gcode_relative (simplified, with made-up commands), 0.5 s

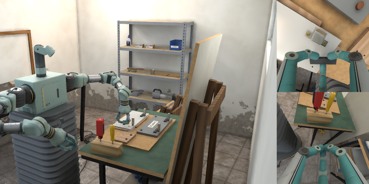R 456 -220 182, 22 71 -67, 92 -38 -9, 0, tips 0 -5 145, 5 7 148, -8 5 149. L 411 399 58, 0 0 -100, 89 -46 0, 25, tips 0 21 132, 17 -9 132, -18 -10 132. Base. Camera 1343 -1160 859, -44 85 -29, 88 47 1

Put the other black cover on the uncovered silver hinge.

T1 G91 G1 X-0.2 Y0.3 Z0.2
T2 G91 G1 X5.1 Y25.1 Z-3.4 A0.3 B-0.3 C-19.3 S10.2
